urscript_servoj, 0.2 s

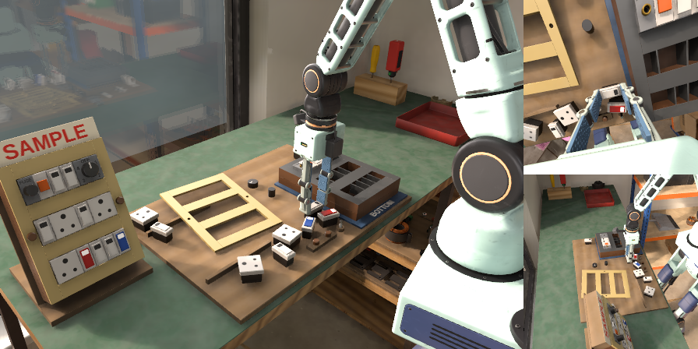R joints 19 24 -1 127 2 30 -9, 385 -130 58, 0 1 -100, -23 -97 -1, 43. Torso joints 385. Base. Camera -5 668 611, 48 -73 -49, -83 -56 2
servoj([0.3325, 0.4141, -0.0261, 2.2131, 0.0322, 0.5158, -0.1502])
rq_move(176)
set_torso([0.385])
set_base([0.000, 0.000, 0.0000])

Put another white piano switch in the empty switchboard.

servoj([0.3319, 0.4036, -0.0267, 2.2126, 0.0316, 0.5265, -0.1496])
rq_move(190)
